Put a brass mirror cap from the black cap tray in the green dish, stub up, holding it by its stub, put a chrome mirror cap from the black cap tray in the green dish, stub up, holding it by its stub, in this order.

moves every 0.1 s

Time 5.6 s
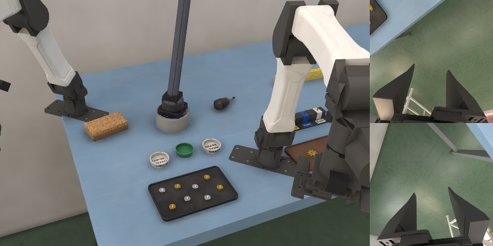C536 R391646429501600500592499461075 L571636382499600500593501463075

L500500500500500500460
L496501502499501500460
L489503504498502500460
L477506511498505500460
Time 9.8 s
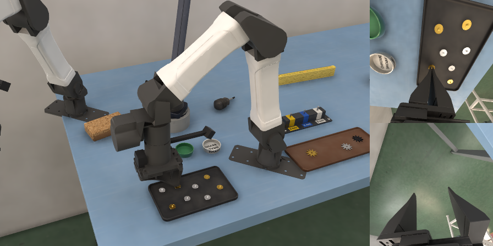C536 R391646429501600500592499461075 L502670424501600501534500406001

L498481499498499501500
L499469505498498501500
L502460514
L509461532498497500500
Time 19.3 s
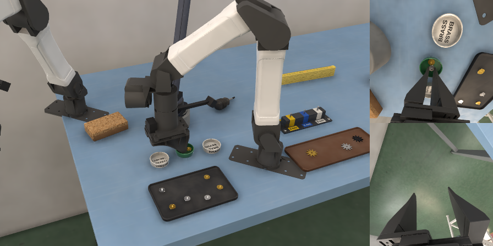C536 R391646429501600500592499461075 L506670457502600503536502407011

hold
L499500503
L498488504501499501500
L497474504501497502500
L497459501499497502500
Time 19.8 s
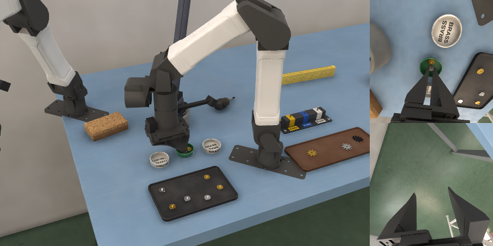C536 R391646429501600500592499461075 L506669457503600503536501407010

L497444500498496503500
L499435500498496503500
L505437500498496501500
L511445500
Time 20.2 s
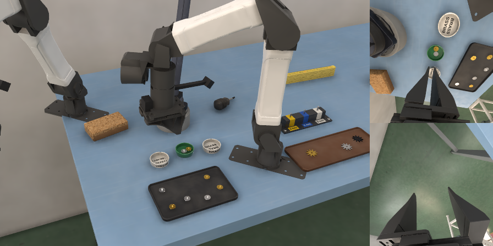C536 R391646429501600500592499461075 L502653457496600502539504408010

L514456500498497497540
L514467500498497496540
L512476500498498497540
L509483500499498498532
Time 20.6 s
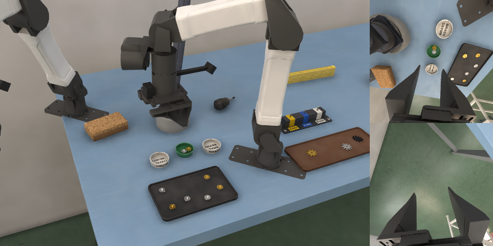C536 R391646429501600500592499461075 L504646457499600502540502408050

hold
hold
hold
hold
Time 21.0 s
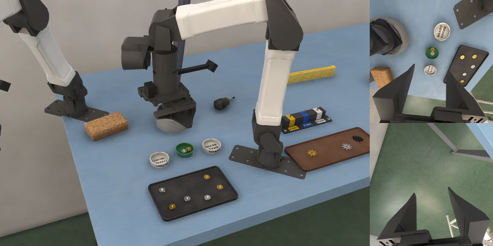C536 R391646429501600500592499461075 L506645457502600502541501409075

hold
hold
hold
hold
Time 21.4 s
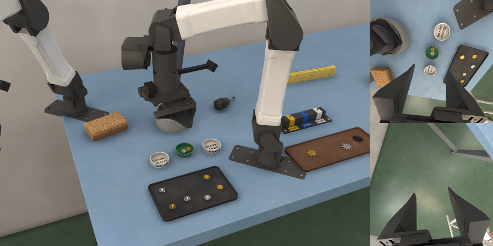C536 R391646429501600500592499461075 L506645457502600502541501409075

hold
hold
hold
hold
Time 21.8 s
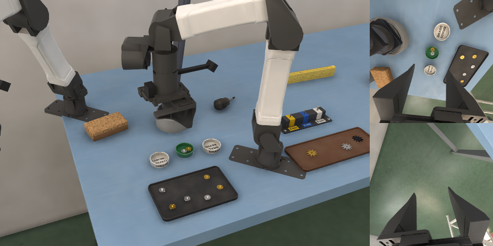C536 R391646429501600500592499461075 L506645457502600502541501409075

done
